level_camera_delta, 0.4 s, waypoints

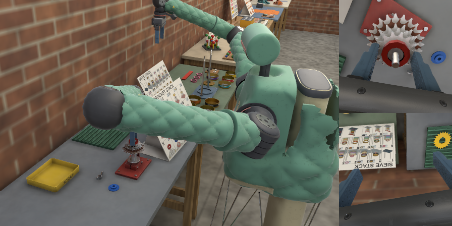R -38 477 1935, 0 100 0, -20 0 -98, 110. L -127 766 1293, 0 100 0, -7 0 -100, 51. Base. Camera 1738, 2 44 90, 100 -4 0

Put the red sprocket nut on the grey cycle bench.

R500500500500500500500 L500499500500515500481
